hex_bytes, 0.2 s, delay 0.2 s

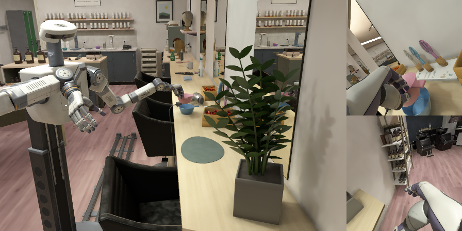R -280 356 1017, 73 68 -1, -5 4 -100, 96, tips 15 -12 123, 21 106 124, 4 106 125, -13 107 122, -28 104 102. L 53 561 2085, 44 86 26, -62 50 -61, 0, tips 16 -38 124, 22 -55 125, 4 -50 125, -13 -49 122, -27 -50 110. Base. Camera 710, 0 32 95, 100 1 0

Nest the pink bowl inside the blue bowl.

8008008008008008000008008008008008008008008008008008008008008008007F889F9348037F9805FFF800800800800800800800800800800800800800800800800800800
